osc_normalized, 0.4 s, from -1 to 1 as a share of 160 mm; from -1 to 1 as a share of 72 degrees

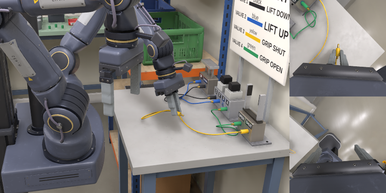R 182 -431 330, 0 0 -100, -60 -80 0, 110. L 428 -49 89, 21 -27 -94, -78 -63 1, 13. Base. Camera 66 -1150 663, 20 89 -41, 98 -22 1

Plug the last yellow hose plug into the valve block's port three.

[0.000, 0.000, 0.000, 0.000, 0.000, 0.000, -1.00, 0.572, 0.369, -0.037, -0.001, 0.003, 0.374, 1.00, 0.000, 0.000, 0.000]
